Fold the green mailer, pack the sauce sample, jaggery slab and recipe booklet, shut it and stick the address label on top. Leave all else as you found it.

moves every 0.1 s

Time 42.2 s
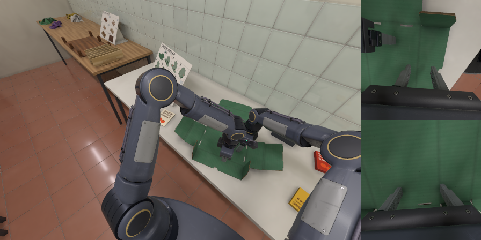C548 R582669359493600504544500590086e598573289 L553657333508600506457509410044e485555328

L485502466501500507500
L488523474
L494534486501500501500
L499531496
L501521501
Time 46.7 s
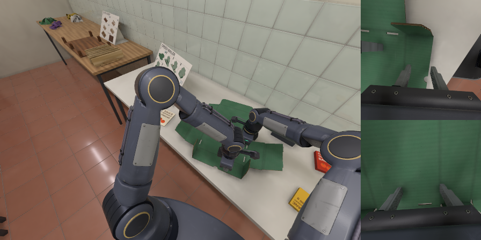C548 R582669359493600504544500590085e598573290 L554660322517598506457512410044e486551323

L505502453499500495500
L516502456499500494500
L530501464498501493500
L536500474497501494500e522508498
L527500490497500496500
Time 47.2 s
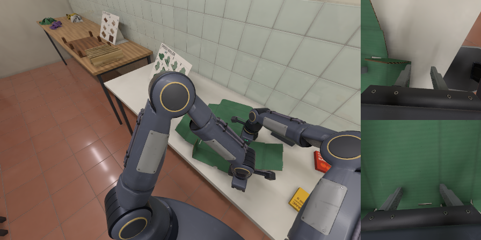C548 R582669359493600504544500590085e598574290 L566660304527596502458514410044e495549316

L514499501
L505494508500500499500
L504489509502500499500
L506486513502499499500
L508485517503499498500
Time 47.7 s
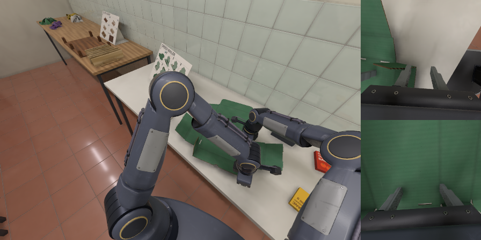C548 R582669359493600504544500590085e598573290 L570656309528596504459515410044e494550318

L511485523503499498500
L513488526504499498500
L514492528505499498500
L512497526505499498500
L502501507504498498500
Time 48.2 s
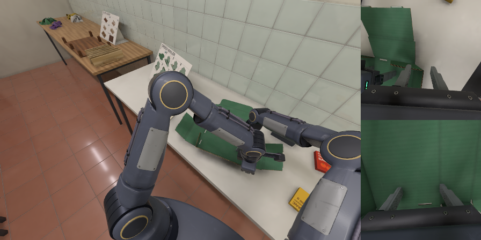C548 R582669359493600504544500590085e598574290 L576652320531594510461523411044e494551319

L490505487504499499500
L473510479506499502500
L460515488508499505500
L454515507509499507500
L457513523509499508500
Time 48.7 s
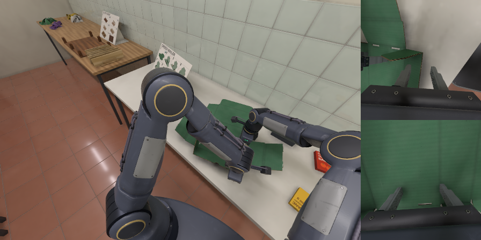C548 R582669359493600504544500590085e598574290 L560657317526594522461531413044e493544309

L461520528513499507500
L469528525517499505500e527502477
L485521520515499502500
L499508516509499500500
L504495511504500499500
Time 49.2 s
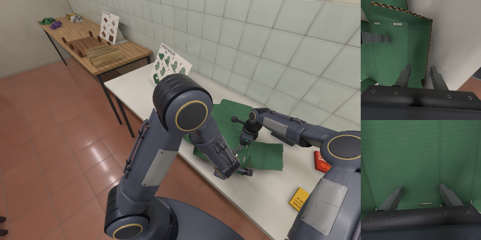C548 R582669359493600504544500590085e598573290 L551665329521588542460547421044e500545302

L503488507
L504483507
L505482511498500500500
L506488515490500502500
L508494518481500504500
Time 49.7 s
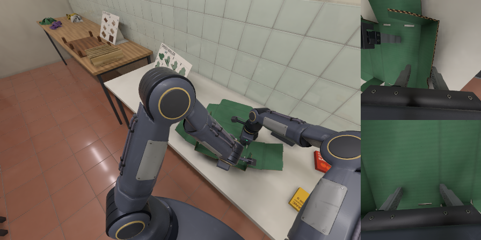C548 R582669359493600504544500590085e598573290 L553658334519592534459539417045e493544307

L508499518475501506500
L508502515475502506500
L505503510482501504500
hold
hold
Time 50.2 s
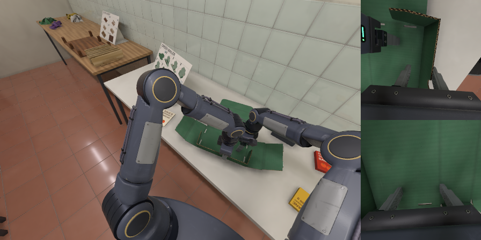C548 R582669359493600504544500590085e598573289 L555659338512599505457510411045e486554326

hold
L502500501495501501460
L502499502490501503460
L502499502491501502460
hold
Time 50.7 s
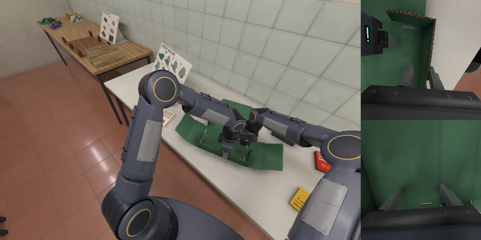C548 R582669359493600504544500590085e598573289 L556658339510599495455500411026e486557330

L501500500500500500466
hold
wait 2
L500502499
R499512496 L500505500
R499507496 L500507500
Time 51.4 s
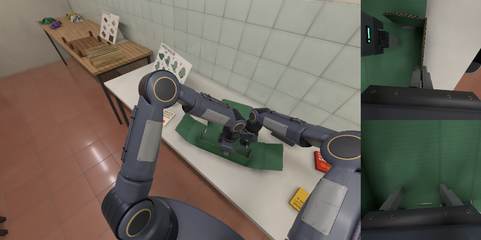C548 R582669359493600504544500590085e598573290 L556658339510599496455501410002e486557330

R501500499 L500508500
R510491514
R521482532 L499509499
R530477539
R534480531
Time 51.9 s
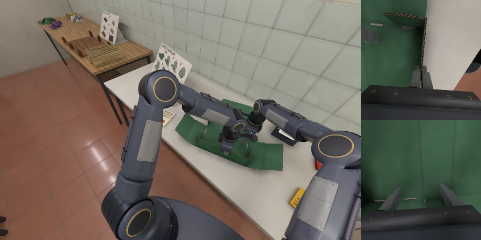C548 R589663369492600504543500590086e597579293 L556658339510599496455501410002e486557330

R534487513
R530494497
R518498490
R504498491
R497496493
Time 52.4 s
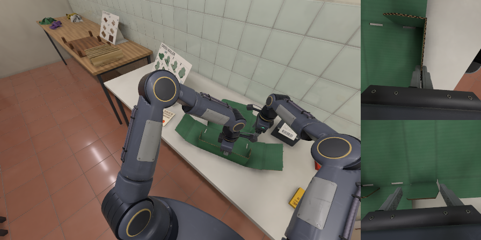C548 R601660370492600504543500590086e600581293 L556658339510599496455501410002e486557330

R497493493
R496490491
R494486488
R491486484
R489486480
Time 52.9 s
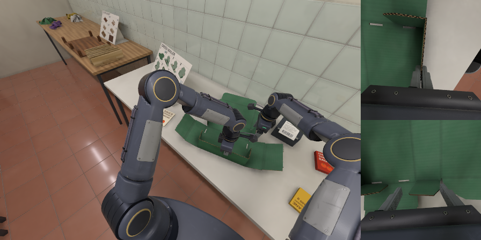C548 R599654366493600505544498590087e600574288 L556658339510599496455500410002e486557330

R487488476
R486491474
R486495472
R486499472
R487503473
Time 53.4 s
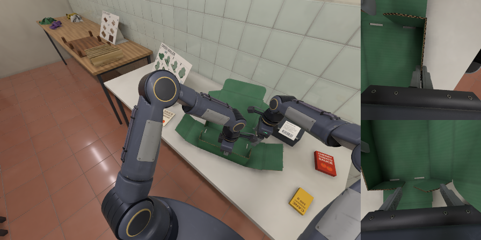C548 R593649355493600506544498590087e601563278 L556658339510599496455501410002e486557330

R488506475
R489508479
R491510482
R494510487497501502500
R497511492496501502500
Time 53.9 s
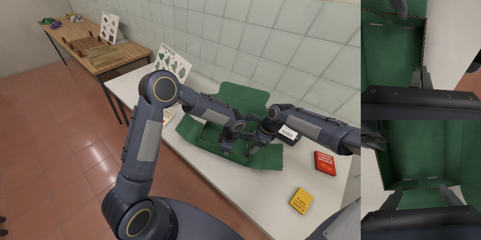C548 R589651346493600505544499590086e601559273 L556658339510599496455501410002e486557330

R498512495496501502500
R499513497496500502500
R500512498
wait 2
L500505499499500501540
L500502499499500501540
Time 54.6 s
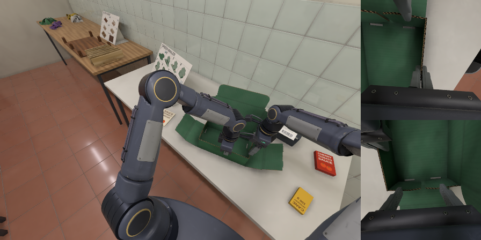C548 R588652345491600504544500590085e602559274 L556658339510599496456501410002e486557331

L500502499499500501540
L500502499499500500540
L500500500500500500540
L499496501500500500530
L499478503
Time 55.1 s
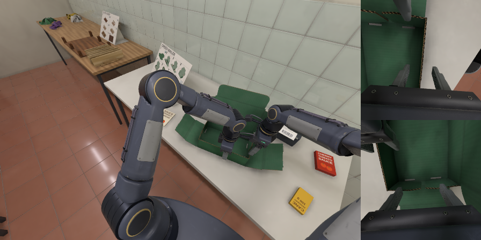C548 R588652345491600503544501590085e602559273 L556658339510599496455500410058e486557331

L497460506500499500500
L489456514499494499500
L479463522498487499500
L470477531497480498500
L465487536497476498500
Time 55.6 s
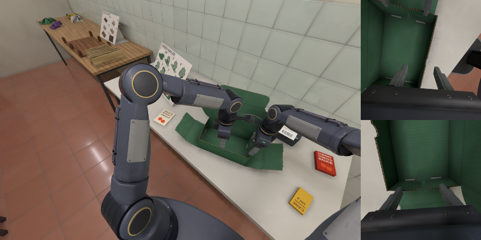C548 R588652345491600503544501590085e602560274 L549640348512599495471499404060e474550327

L462492538497475497500
L461492539498475497500
L462492538498475497500
L462492538497474498500
L462492539497474498500
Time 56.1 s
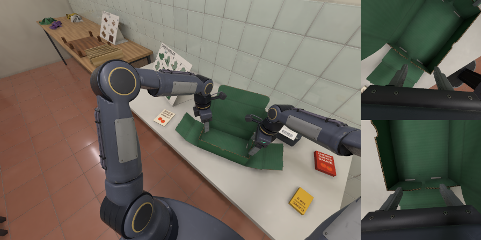C548 R588652345491600503544501590085e602560274 L529636368519598498516495401060e461548325

L462493538497475497500
L462494538498475497500
L461497537498474497500
L460503535497472497500
L460510533497472497500
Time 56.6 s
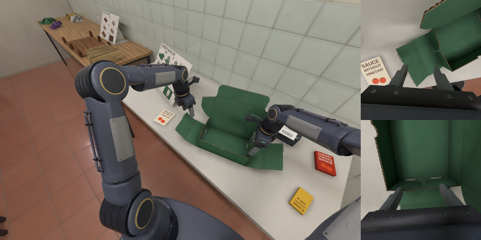C548 R588652345491600503544501590085e602560274 L509634387524597503558488419060e454549325

L459515532497472497500
L459518530497472497500
L465525526498475498500
L474532520498482498500
L485542511499490499500
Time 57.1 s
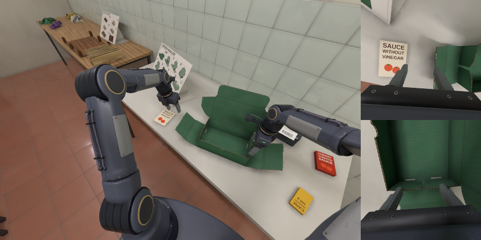C548 R588652345491600503544501590085e602560274 L491646401526596509586481453060e450555330

L494547504500496500500
L502543498
L507530497500500499500
L517515491498500495500
L528501486496500490500
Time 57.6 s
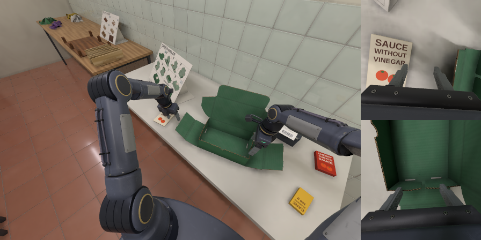C548 R588652345491600503544501590085e602560273 L492664401529595509587478456060e451562337

L535485482494500487500
L539475480493500485500
L545471477492501485500e492497496
L549474475493501487500
L554479473495501491500
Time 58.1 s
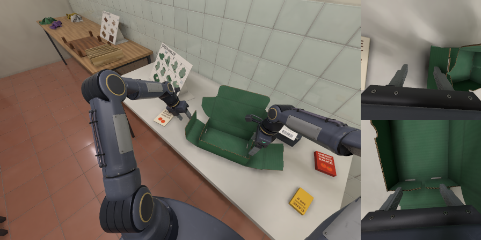C548 R588652345491600503544501590085e602560274 L512653390551586498579453461059e448561336

L551486474
L545494477
L538501480
L531505484501500502500
L527506485503500506500
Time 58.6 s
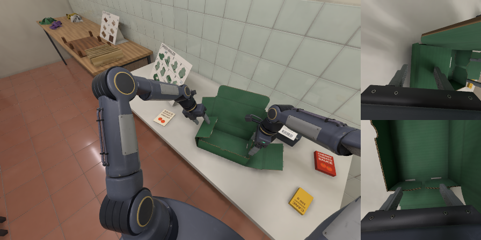C548 R588652345491600503544502590085e602560274 L533650380553585497578450461060e457558335

L521508488507501514500
L514509492511501522500
L512509494513500527500
L511510495513500526500
L507507497509500518500
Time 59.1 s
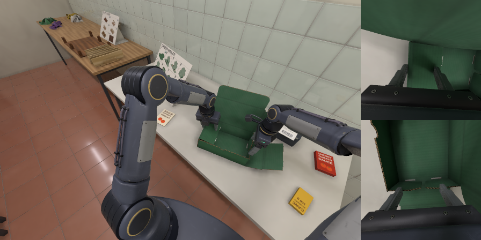C548 R588652345491600503544502590085e602560274 L541654376520597513589488455060e482552326

L504503498504500507500
hold
hold
L502509499501500501500
L502517498501499503500
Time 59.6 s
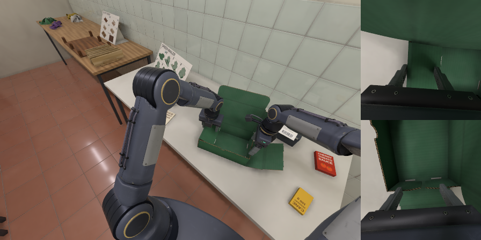C548 R588652345491600503544501590085e602560274 L541656376512598517589497455060e487552324

L502522498501499503500
L502523498
L501524499500501500500
L500523499
L501516500
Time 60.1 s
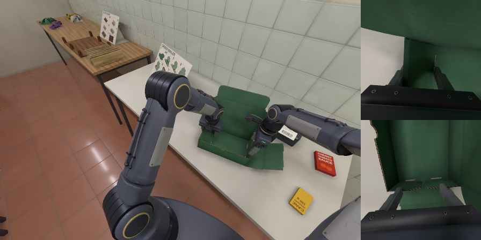C548 R588652345491600503544502590085e602560274 L541665376508598520590501456060e493556325

hold
L501504500499500499500
hold
L500501499499500500490
L497501501499500500490
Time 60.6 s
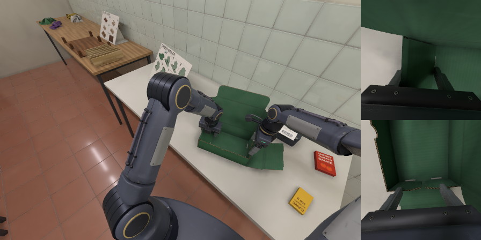C548 R588652345491600503544502590085e602560274 L541667376509598519590501456060e493557326

L493501504500500500490
L492500506500500499490
R499511498498500500500 L490499507500500500490
L489499508500499500460
L488499508501499500460
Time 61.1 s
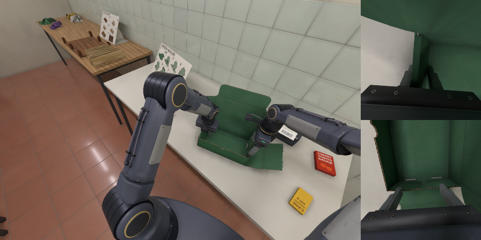C548 R588652345491600502544502590086e601560274 L537668378509598518590500456025e491557328

L492499505501500500490
L498500501500500500492
hold
L500499499500499499493
L501499499500500499495
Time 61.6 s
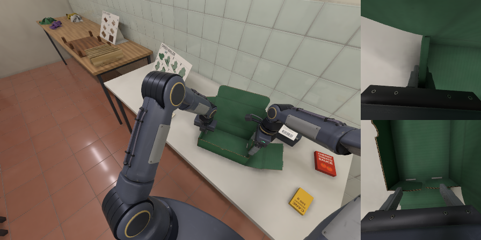C548 R588652345491600502544502590086e602560274 L535668379509598519590500456009e489557328

hold
L501499499
R500500499500500500500 L500500499500500500500
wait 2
R499501499
hold
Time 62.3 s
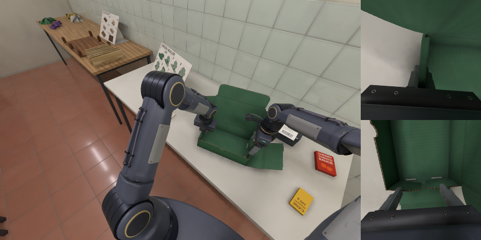C548 R588652345491600502544502590086e601560273 L535668379509598519590500455009e489556328

L500499499500500500509
hold
hold
L500498501506500497500
L501497503513499494500
L502496504517499492500
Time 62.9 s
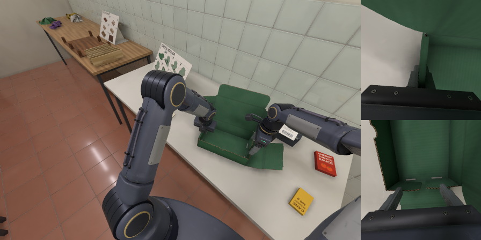C548 R588651345491600502544502590086e601560273 L535668379512596526590501456009e490554325

L502497504516499492500
L502498504514500493500
L501499503511500494500
L501502502509500495500
L500505501507500497500
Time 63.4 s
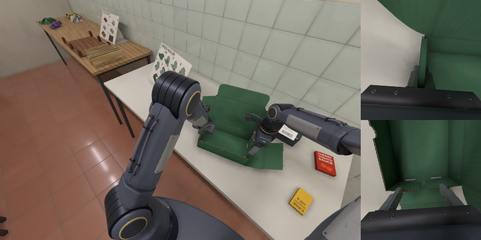C548 R588652345491600503544502590086e601560273 L536666381522586545590500456010e498552316

L499506500505500498500
L499507499
hold
hold
R499498499499500500474
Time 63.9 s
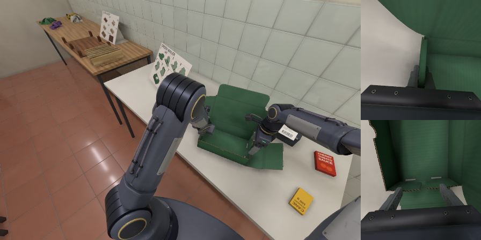C548 R588652345491600502544502590086e601560274 L537666382523585547590500456009e501552315

R500493499
R506479499500503501500
R512469498501507501500
R515471496501515502500
R514483494501523503500
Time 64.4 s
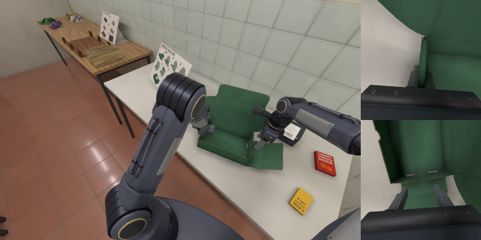C548 R592642344490599504553502585060e601556269 L537666382523585547590500456009e501552315

R515489493501528504500
R516491492501528504500
R516491491501527504500
R517490491501528504500
R518490491501528504500
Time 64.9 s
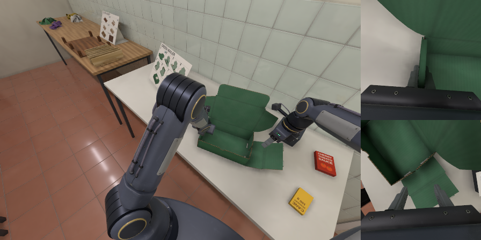C548 R600637340486598512587506549060e601552261 L536666382523585548590500456009e501552315

R518492492501528504500
R519494491501528504500
R522496491501528504500
R532502488501528504500
R542509486501527503500
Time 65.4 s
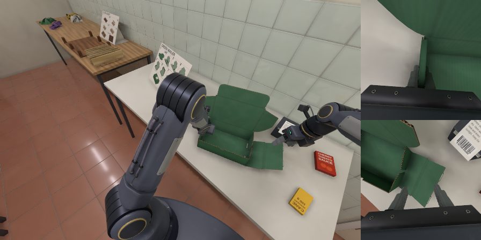C548 R613635335487597520599513501060e601549254 L537666382523585547590500456009e501552315

R547514485501527503500
R546517486501527503500
R540524488501524503500
R531532491501518502500
R518542494501510501500
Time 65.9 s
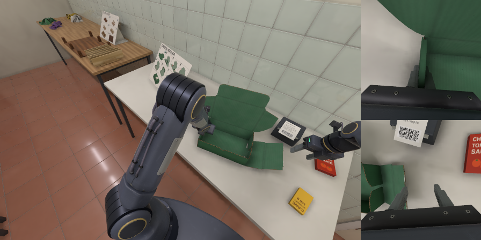C548 R634646329492596526590519460060e606553253 L536666382523585548590500456009e500552315

R506547497
R497541500
R493529502500500500500
R483514507502500505500
R472501513505500510500
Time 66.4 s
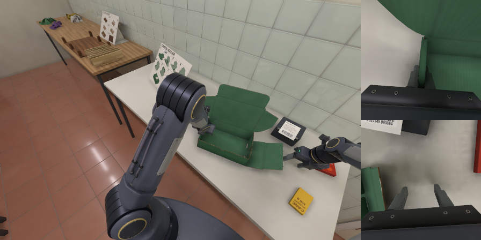C548 R633664330490596528587522457060e612560258 L536666382523585548590500456009e500552315

R464485517507500514500
R461474518507500515500
R455470521507500514500
R450473523507500513500
R449479525504500508500
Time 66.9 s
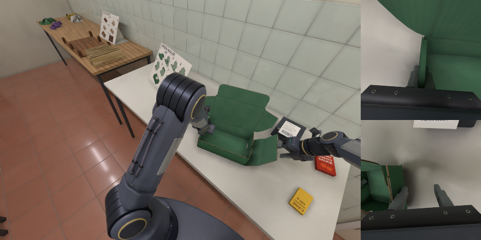C548 R613654340468586539579547461060e612559255 L536666382523585548590500456009e500552315

R449484524
R454493522
R462501517
R468504514500500498500
R468505514498499495500
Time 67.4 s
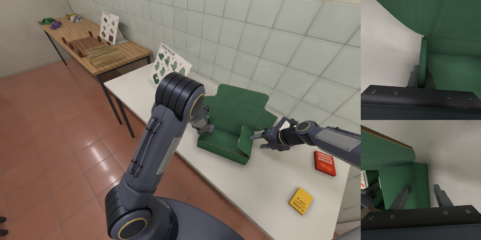C548 R592650350467585540578549461059e605556263 L536666382523585547590500456010e500552316

R474506511493499487500
R483508507489500478500
R488509505487500473500
R490510505488500473500e445495533
R493507504492500482500
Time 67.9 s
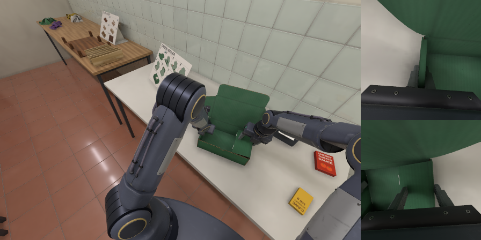C548 R584654354499597523589512456061e583551277 L536666382523585547590500456009e501552315

hold
hold
hold
R496509501500499499500
R496517501499499498500
